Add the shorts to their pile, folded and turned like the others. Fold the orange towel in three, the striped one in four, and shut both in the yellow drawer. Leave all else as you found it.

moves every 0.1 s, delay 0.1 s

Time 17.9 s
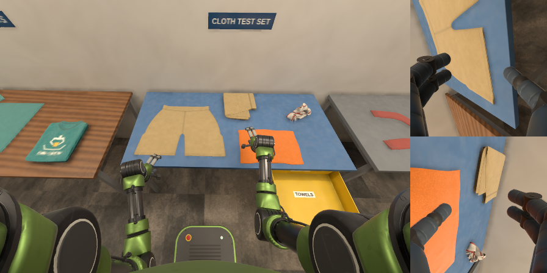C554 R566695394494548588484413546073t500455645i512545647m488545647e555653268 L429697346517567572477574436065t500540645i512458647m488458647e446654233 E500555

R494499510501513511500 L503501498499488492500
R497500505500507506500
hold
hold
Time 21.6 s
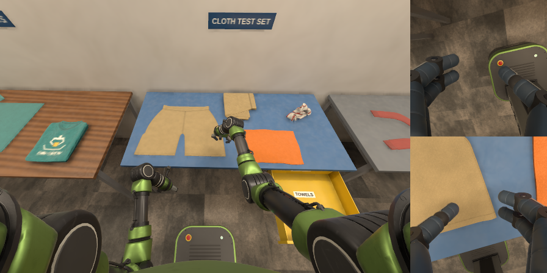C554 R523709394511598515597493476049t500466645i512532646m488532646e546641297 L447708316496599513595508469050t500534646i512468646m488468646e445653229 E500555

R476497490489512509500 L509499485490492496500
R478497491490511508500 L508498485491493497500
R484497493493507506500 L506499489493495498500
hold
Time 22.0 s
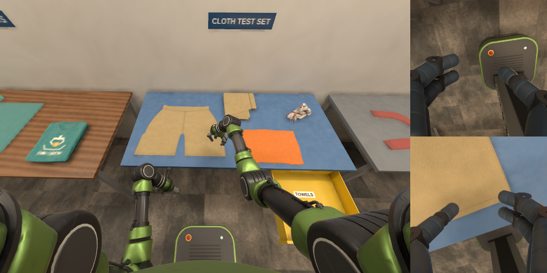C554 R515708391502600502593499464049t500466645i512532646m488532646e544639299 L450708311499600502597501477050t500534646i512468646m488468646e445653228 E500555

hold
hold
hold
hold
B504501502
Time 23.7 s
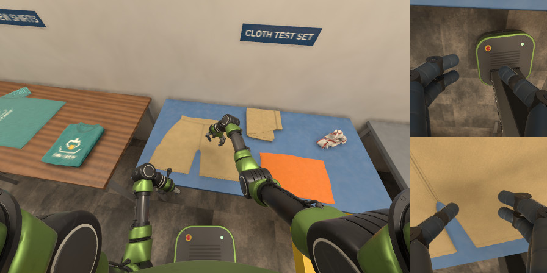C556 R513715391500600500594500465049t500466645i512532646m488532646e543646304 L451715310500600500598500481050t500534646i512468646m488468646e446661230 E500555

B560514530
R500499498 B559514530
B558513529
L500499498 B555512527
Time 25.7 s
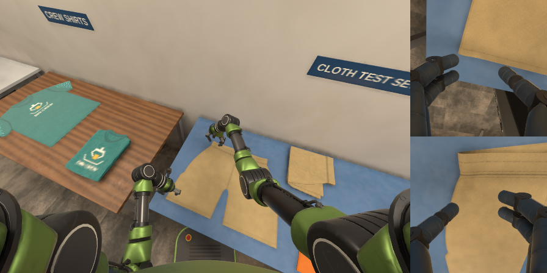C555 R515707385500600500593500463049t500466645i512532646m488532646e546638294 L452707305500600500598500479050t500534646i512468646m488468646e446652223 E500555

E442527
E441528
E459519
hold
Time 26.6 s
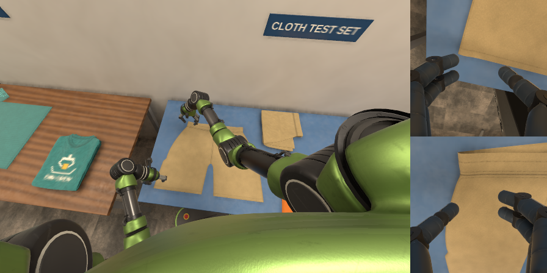C562 R483711387500600500599500488049t500466645i512532646m488532646e535642307 L442711294500600500600500505050t500534646i512468646m488468646e457656213 E485562

R501500499 L501501499
R501506499e499505501 L501506499e500507501
R500513499e499514501 L500514499e500515501
R500520499e499521501 L500520499e500522501
R500520499e499521501 L500520499e500523501
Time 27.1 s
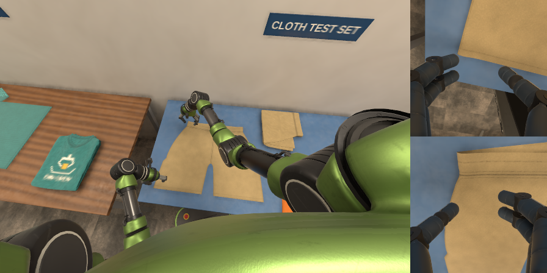C562 R482713387500600500599500488049t500466645i512532646m488532646e535645307 L442713294500600500600500505050t500534646i512468646m488468646e457659213 E485562

R501514500e500515501 L501514499e500516501
L501507499
R501502499
hold
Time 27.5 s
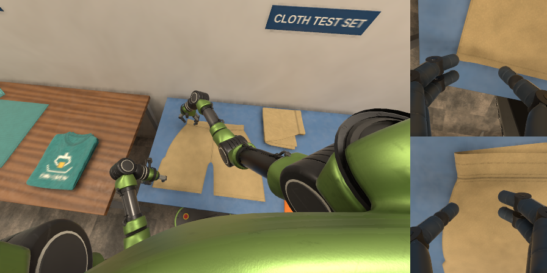C562 R478709389500600500599500488049t500466645i512532646m488532646e530640309 L437709296500600500600500505050t500534646i512468646m488468646e453654215 E485562

hold
R500500499 L500501499
R500502501 L500502500500501500500
R501503502 L500504500
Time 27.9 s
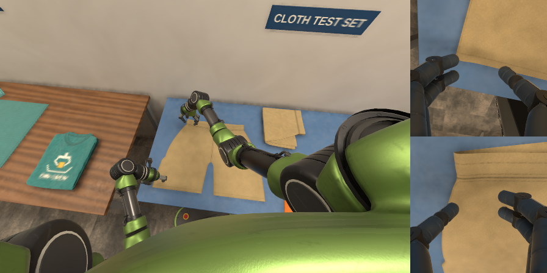C561 R477705390500600500599500489049t500466645i512532646m488532646e530636311 L437705297500600500600500506050t500534646i512468646m488468646e453650216 E485562

R501505503 L500505500500502500500
R502506503 L500506500
R501506503 L500506500500502500500
R502506503 L500506500500502500500
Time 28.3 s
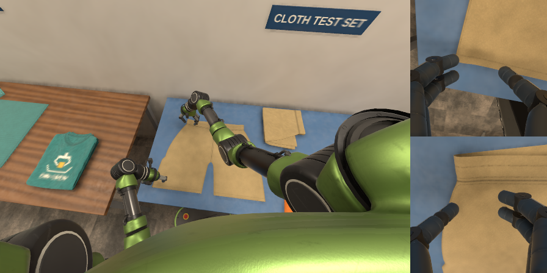C561 R477707392500600500599500489049t500466645i512532646m488532646e530635313 L437707297500600500600500504050t500534646i512468646m488468646e453651217 E485562

R501505503 L500506500
R501505503 L500506500500502500500
R501505503 L500506500
R501506503 L500506500500502500500
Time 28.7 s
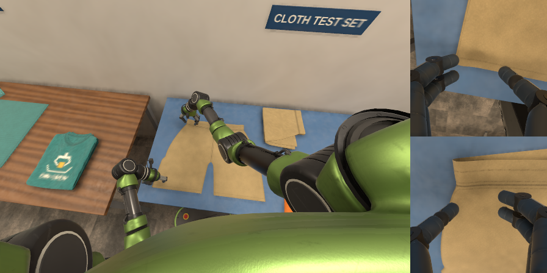C561 R477709393500600500599500489049t500466645i512532646m488532646e529634314 L437709297500600499600500502050t500534646i512468646m488468646e453651217 E485562

R501506503 L500506499500502500500
R501506503 L500506499501502500500
R501505503 L500506499501502500500
R501506503 L500506500500502500500
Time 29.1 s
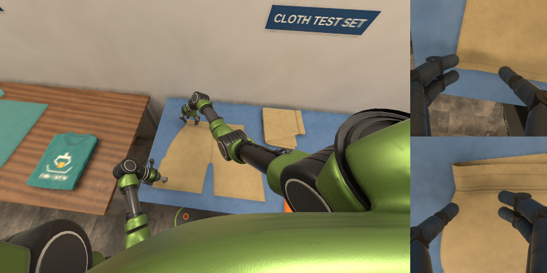C561 R477711394500600500599500489049t500466645i512532646m488532646e529632316 L437711297500600500600500500050t500534646i512468646m488468646e453651218 E485562

R502506503 L500506500500502500500
R502506503 L500506500500502500500
R502505503 L500506500500502500500
R501505503 L499506500500502500500
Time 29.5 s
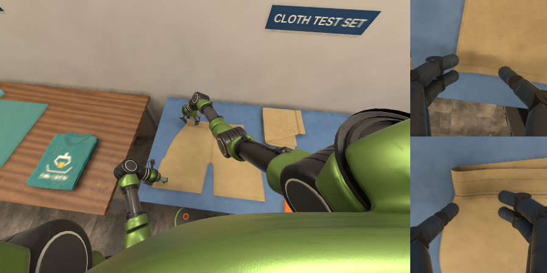C561 R477714396500600500599500489049t500466645i512532646m488532646e528630319 L437714297500600500600500498050t500534646i512468646m488468646e452651218 E485562

R501505503 L500506500500502500500
R501505503 L500506500
R501505503 L500506500500502501500
R502505502 L499506500
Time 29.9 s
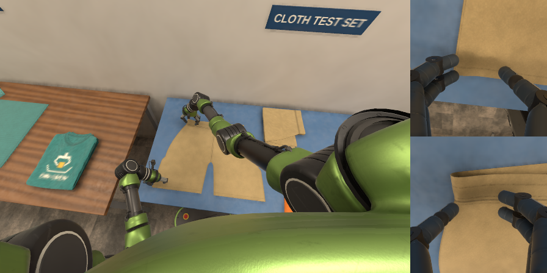C561 R477716397500600500599500489049t500466645i512532646m488532646e527628321 L437716298500600500600500496050t500534646i512468646m488468646e452651219 E485562

R502504501
L500502499501501500500
hold
hold
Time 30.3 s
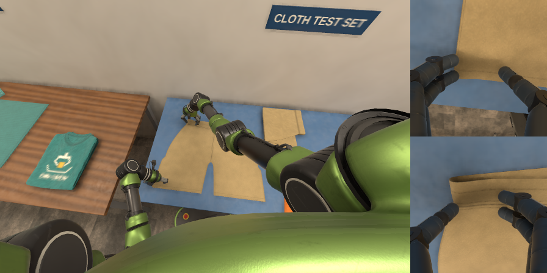C561 R478717397500600500599500489049t500466645i512532646m488532646e527627323 L436717298500600500600500494050t500534646i512468646m488468646e452651219 E485562

L500499500500500500500
hold
hold
L501500499
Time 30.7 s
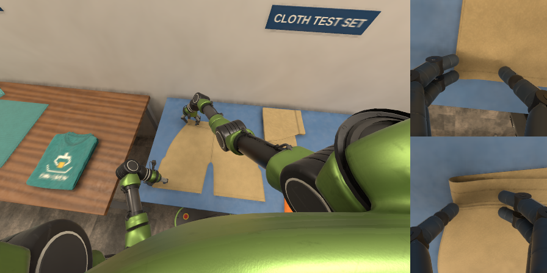C561 R478717397500600500599500489049t500466645i512532646m488532646e527627323 L436717298500600500600500494050t500534646i512468646m488468646e452651220 E485562

R500500499 L501501499
R500501499 L501502499
R500502499 L500502499
R501503499 L500502499
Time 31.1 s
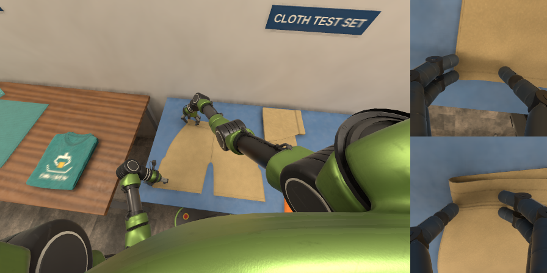C561 R478718397500600500599500489049t500466645i512532646m488532646e527626323 L436718298500600500600500494050t500534646i512468646m488468646e452651220 E485562

R501503499 L500502499
R501503499 L501503499
R501502499
R501503498
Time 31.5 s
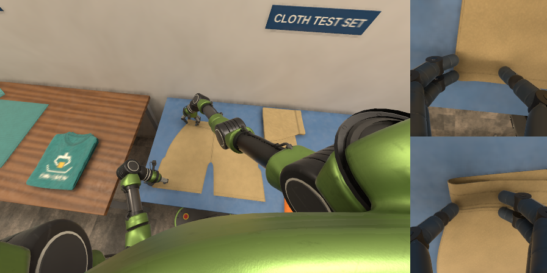C561 R478719397500600500599500489049t500466645i512532646m488532646e526625324 L436719298500600500600500494050t500534646i512468646m488468646e452651220 E485562

R500502498 L500500499
R500503498 L500500499
R500502498 L500501499
R501502499
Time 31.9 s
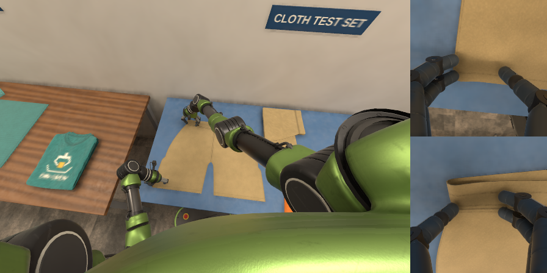C561 R478720397500600500599500489049t500466645i512532646m488532646e526624325 L436719298500600500600500494050t500534646i512468646m488468646e452651220 E485562

R501502499
R501502499 L501501499
R501503499
R501503498t500504500i500497500m500497500 Lt500497499i500502500m500502500
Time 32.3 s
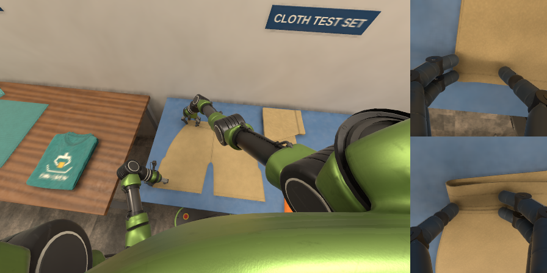C561 R478721398500600500599500489050t500466645i512533646m488533646e525622327 L436719298500600500600500494050t500534646i512468646m488468646e452651220 E485562

R502502498t500513497i500490498m500490498 L502500500t500490498i500507499m500507499
R504501498t500523493i500482496m500482496 Lt500498499i500501500m500501500
Rt500530488i500475493m500475493 L503500500t500489498i500509499m500509499
R504500498t500524490i500478494m500478494 L503500500t500499501i500502501m500502501
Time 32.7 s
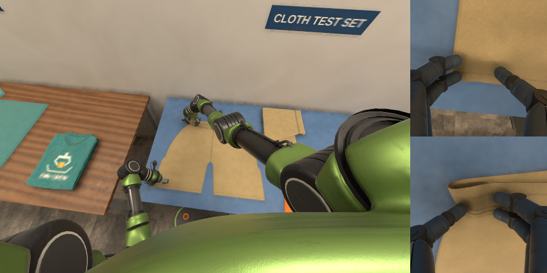C561 R478722398500600500599500489015t500486640i512518643m488518643e525622328 L437720298500600500600500494040t500528644i512471646m488471646e452651220 E485562

R504499498t500512497i500487498m500488498 L504500499t500492499i500506499m500506499
R504500497t500501502i500495500m500496500 L504500499t500501502i500501501m500501501
R504500497t500492505i500503502m500504502 L504500498t500494499i500506499m500506499
R504500498t500485507i500509503m500510503 L504501499t500500501i500501501m500501501
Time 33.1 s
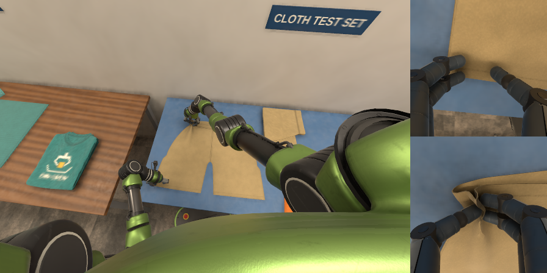C561 R479722397500600500599500489000t500494638i512511643m488511643e526623326 L438720298500600500600500494031t500524645i512476646m488476646e452651219 E485562

R504500498t500483507i500512504m500512504 L504501499t500493498i500505499m500505499
R504500498t500487506i500510504m500509504 L504501499t500487495i500510497m500510497
R505502497t500490504i500508503m500507503 L503501499t500498500i500502500m500502500
R505503497t500500501i500501501m500500501 L503501499t500493499i500506499m500507499
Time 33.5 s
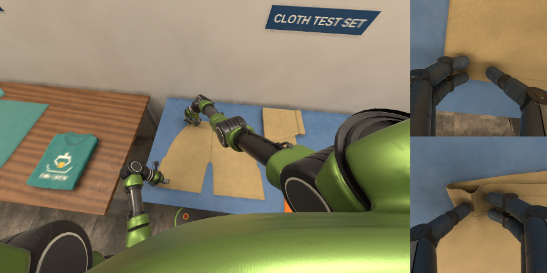C561 R480721398500600500599500489022t500480645i512519646m488519646e527624325 L439720298500600500600500494013t500514642i512484644m488484644e452651219 E485562

R505503497t500513495i500490497m500490497 L503501500t500504503i500498502m500498502
R505503497t500524488i500482493m500482493 L504501500t500494499i500505499m500505499
R505502497t500528485i500478491m500479491 Lt500503502i500500501m500499501
R504500498t500520489i500483493m500483493 L504500499t500499500i500501500m500501500
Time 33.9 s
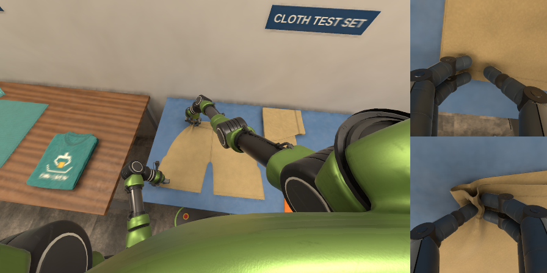C561 R481722398500600500599500489000t500495638i512509642m488510643e528625325 L440721298500600500600500494011t500513643i512485645m488485645e451651219 E485562

R504500497t500514494 L504500498t500491497i500508498m500508498
R504500498i500485494 L504500498t500499501i500503501m500503501
R504501498t500514493m500485493 L504500499
R505501498t500515492i500484493m500484493 L504499499t500502503i500501502m500501502
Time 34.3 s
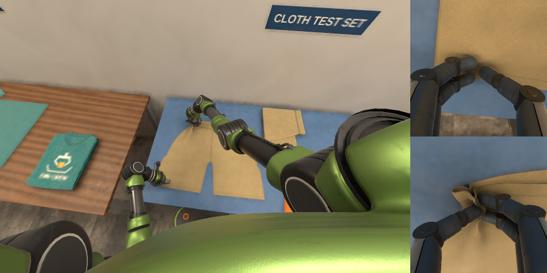C561 R482722397500600500599500489000t500496639i512508643m488509643e528626324 L441721298500600500600500494006t500511644i512488646m488488646e451651218 E485562

R505502498 Lt500496499i500503499m500503499
R505502498i500484493 L503499499t500498500i500503500m500503500
R505502498t500516492m500484492 L504500499t500496500i500505500m500505500
Ri500484493 L504501499t500498501i500503501m500503501
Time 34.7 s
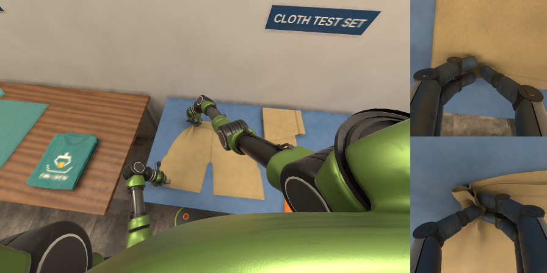C561 R483722397500600500599500489000t500496639i512508643m488508644e529627324 L442721298500600500600500494002t500510645i512491646m488491646e451651218 E485562

R504502497 Lt500497501i500504500m500504500
Ri500483492m500483492 L501502500t500496500i500505500m500505500
Rt500517491 Lt500496500i500505500m500505500
L500502500t500495500i500505500m500505500
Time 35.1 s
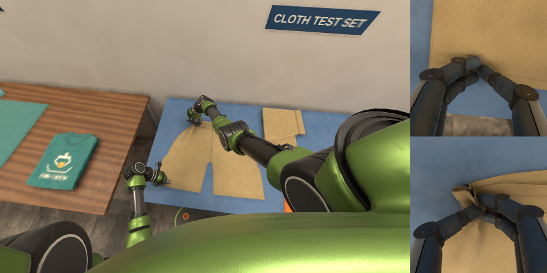C561 R484722397500600500599500489000t500496639i512508644m488508644e529627323 L443721298500600500600500494000t500506645i512495647m488495647e451651218 E485562

Li500503499
Lt500486493i500511495m500511495
R501502498 Lt500475484i500520489m500520489
Lt500470478i500525485m500525485
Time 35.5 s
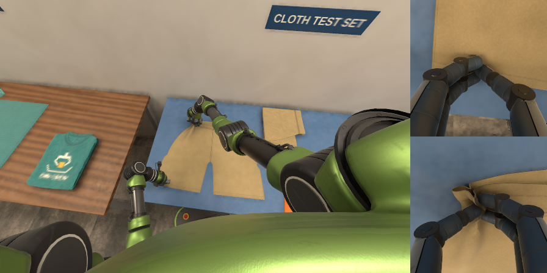C561 R484722397500600500599500489000t500496640i512508644m488508644e529627323 L442721298500600500600500494000t500503645i512498646m488498646e451651218 E485562

Lt500472481
Lt500476483i500522487
Lt500479485i500519489m500519489
hold
Ri500482491 Li500518489
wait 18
Rm500482491
hold
hold
hold
hold
hold
hold
hold
hold
hold
hold
L501498499t500481487i500516490m500516490
L501497499t500491494i500507495m500507495
